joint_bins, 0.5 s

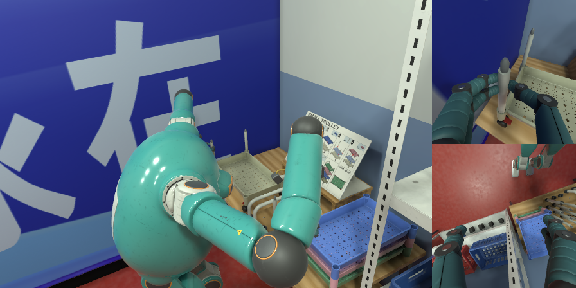R joints 94 91 -39 125 119 -108 -25, 342 -279 1098, 0 0 -100, 0 100 0, 126, tips 0 -75 146, 12 74 147, -12 74 147. L joints 14 100 -95 101 -46 -76 -85, 179 727 773, 69 62 -37, 67 -74 0, 10, tips 0 14 144, 12 -14 145, -12 -14 145. Torso joints 441. Base. Camera 87 -877 1660, 7 88 -48, 99 -13 -10

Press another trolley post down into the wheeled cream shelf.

126 130 128 128 128 129 126 255 128 128 128 128 128 128 128 128 128 126 133 128 134 127 124 125 54 128 152 137 128 107 134 128 107 134 128 128 128 128
